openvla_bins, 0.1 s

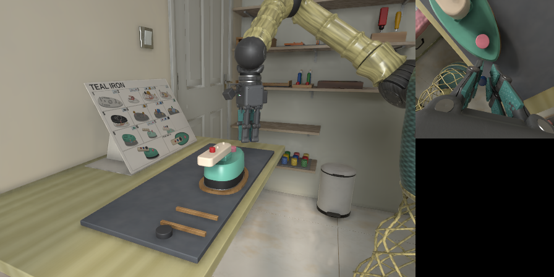R 120 -10 773, 1 97 26, -22 -25 94, 17. Camera 306, 0 -97 -25

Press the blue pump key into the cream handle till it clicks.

118 125 112 127 104 122 19
